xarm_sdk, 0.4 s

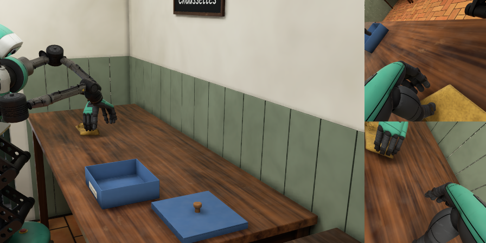R 558 -115 137, 0 0 -100, 47 88 0, 96, tips 16 -12 123, 21 103 125, 4 106 126, -13 107 121, -28 101 104. L 464 145 47, 1 1 -100, 14 99 1, 30, tips 15 -25 124, 21 -69 125, 4 -69 125, -13 -70 121, -28 -72 109. Base. Camera 753 -1989 661, 9 96 -27, 100 -9 1
right.set_servo_cartesian([557.8, -115.5, 137.2, 180.0, 0.2, 152.2])
right.set_gripper_position(850)
right.move_thumb(15.6, -12.1, 123.0)
right.move_index(21.3, 102.6, 125.2)
right.move_middle(3.9, 106.4, 125.6)
right.move_ring(-12.6, 107.1, 121.5)
right.move_little(-27.5, 101.1, 104.0)
left.set_servo_cartesian([463.9, 145.3, 47.4, 179.5, 0.3, 171.9])
left.set_gripper_position(263)
left.move_thumb(14.7, -24.6, 124.5)
left.move_index(21.1, -69.2, 125.2)
left.move_middle(3.9, -69.4, 125.0)
left.move_ring(-12.5, -69.6, 121.4)
left.move_little(-27.7, -72.0, 109.4)
base.move(0.0, 0.0, 0.0)

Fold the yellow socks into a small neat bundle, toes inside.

right.set_servo_cartesian([557.9, -115.5, 137.2, 180.0, 0.2, 152.2])
right.move_thumb(15.5, -12.3, 123.5)
right.move_index(21.4, 105.8, 124.0)
right.move_middle(3.5, 106.6, 125.8)
right.move_ring(-12.5, 106.9, 121.1)
right.move_little(-28.0, 103.6, 102.1)
left.set_servo_cartesian([460.8, 148.8, 22.0, 179.4, 0.2, 171.9])
left.set_gripper_position(262)
left.move_thumb(14.8, -24.4, 124.5)
left.move_index(21.1, -68.5, 125.8)
left.move_little(-27.7, -72.2, 109.4)
base.move(0.0, 0.1, 0.0)
